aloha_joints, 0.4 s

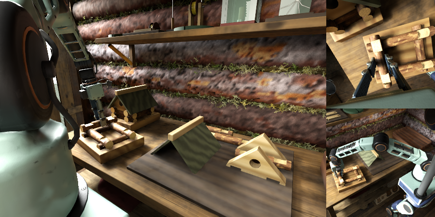R joints -55 60 -10 63 1 53 60, 481 482 92, 14 -3 -99, -18 -98 1, 32. Torso joints 404. Base. Camera 3 -214 391, 78 55 -29, 57 -82 -1
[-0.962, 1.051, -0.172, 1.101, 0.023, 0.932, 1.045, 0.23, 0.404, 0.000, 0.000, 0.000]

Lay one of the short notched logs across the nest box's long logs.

[-0.962, 1.058, -0.171, 1.107, 0.024, 0.919, 1.045, 0.00, 0.405, 0.000, 0.000, 0.000]
